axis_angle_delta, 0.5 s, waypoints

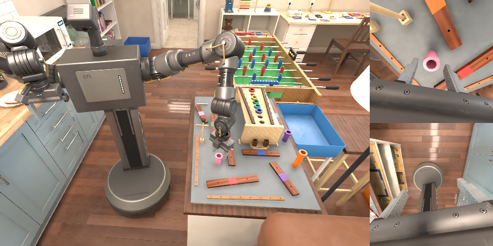R 359 -146 381, 0 0 -100, 0 -100 0, 110. L 418 510 90, 0 0 -100, 85 53 0, 56. Base. Camera 1014 237 866, -73 12 -67, 17 99 0

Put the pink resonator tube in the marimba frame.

right position: 0.0 0.0 0.0
left position: 0.0 0.0 -1.3; rotation: -0.17 -0.97 0.17 0.1
base: 0.0 0.0 0.0
